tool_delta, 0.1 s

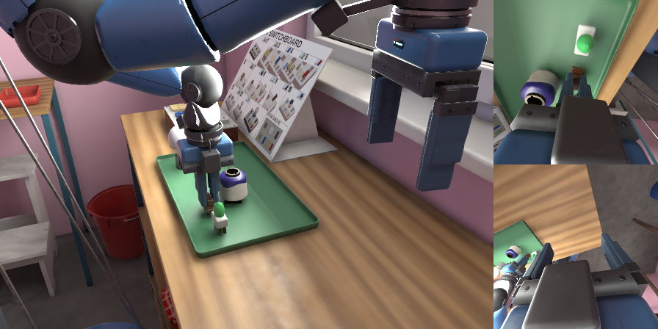R 156 177 361, 0 100 0, 17 0 -99, 94. L -83 418 661, 0 100 0, -93 0 -36, 13. Base. Camera 457, -1 46 89, 100 2 0

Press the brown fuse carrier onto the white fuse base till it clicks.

R500500500 L500500492500500500487 B500500500
